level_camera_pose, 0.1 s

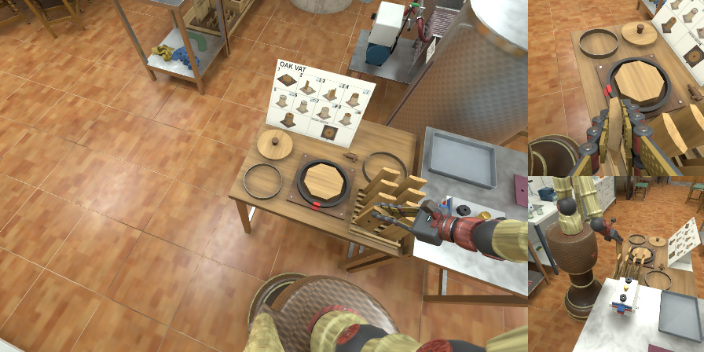R 361 732 234, -50 73 46, 60 -8 80, 14. Base. Camera 1761, 0 90 44, 100 0 0
R590683308450573546560492580014 B500500500

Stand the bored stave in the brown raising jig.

R588683310458574553573492568000
